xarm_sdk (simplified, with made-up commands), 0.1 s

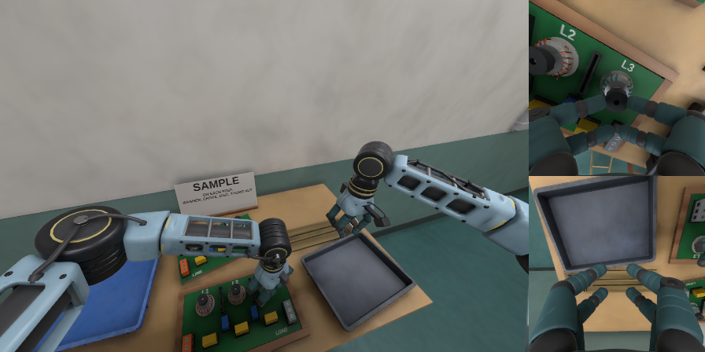R 415 -305 176, 0 0 -100, -10 100 0, 24, tips 19 -20 131, 19 20 131, -19 20 131, -19 -21 131. L 355 -78 44, 0 0 -100, 55 -84 0, 19, tips 19 17 109, 19 -18 109, -19 -10 104, -19 10 105. Base. Camera 139 -19 589, 80 -15 -58, -19 -98 0
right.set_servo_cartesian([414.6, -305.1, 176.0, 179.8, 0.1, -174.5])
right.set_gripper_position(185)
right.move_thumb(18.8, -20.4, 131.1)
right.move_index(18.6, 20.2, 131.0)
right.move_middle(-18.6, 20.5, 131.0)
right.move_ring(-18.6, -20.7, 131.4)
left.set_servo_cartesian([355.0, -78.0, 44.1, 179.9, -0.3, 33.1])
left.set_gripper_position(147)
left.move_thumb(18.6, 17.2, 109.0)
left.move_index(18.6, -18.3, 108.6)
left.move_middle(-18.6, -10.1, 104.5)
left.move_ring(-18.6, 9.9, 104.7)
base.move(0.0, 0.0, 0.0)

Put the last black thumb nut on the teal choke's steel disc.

right.set_servo_cartesian([414.9, -305.2, 175.9, 179.8, 0.1, -174.5])
right.move_thumb(18.8, -20.3, 131.2)
right.move_index(18.6, 20.5, 131.1)
right.move_middle(-18.6, 19.9, 131.4)
right.move_ring(-18.6, -20.5, 131.4)
left.set_servo_cartesian([352.3, -66.4, 43.6, 180.0, -0.2, -3.4])
left.set_gripper_position(36)
left.move_thumb(18.6, 11.9, 106.3)
left.move_index(18.6, -8.7, 102.7)
left.move_middle(-18.6, -9.1, 103.6)
left.move_ring(-18.6, 9.8, 104.8)
base.move(0.0, 0.1, 0.0)
